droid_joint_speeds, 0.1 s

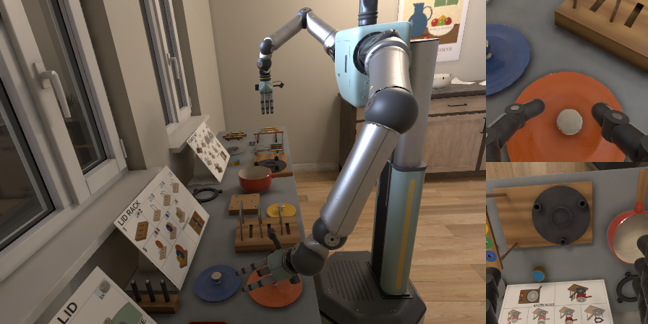R joints -31 128 21 121 -60 20 53, 439 -369 377, 0 0 -100, 0 100 0, 126, tips 0 -75 145, 23 74 147, 0 74 147, -23 74 147. L joints 53 72 -117 64 10 47 145, 447 499 80, 39 -62 -68, -84 -54 0, 45, tips 0 33 145, 23 -102 130, 0 -29 146, -23 -101 130. Torso joints 852. Base. Camera 413 1145 686, 12 -92 -37, -99 -8 -11

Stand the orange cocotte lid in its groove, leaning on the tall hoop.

[0.01, 0.00, 0.00, 0.00, 0.00, 0.00, 0.00, 0.00, 0.000, 0.000, 0.000, 0.000, 0.000, 0.000, 0.000, 0.000, 0.000, 0.000, 0.000, 0.000, -0.41, -0.19, 0.23, -0.26, 0.25, -0.02, 0.16, 0.62, 0.000, 0.000, 0.000, 0.000, 0.000, 0.000, 0.000, 0.000, 0.000, 0.000, 0.000, 0.000, 0.000, 0.000, 0.000, 0.00]
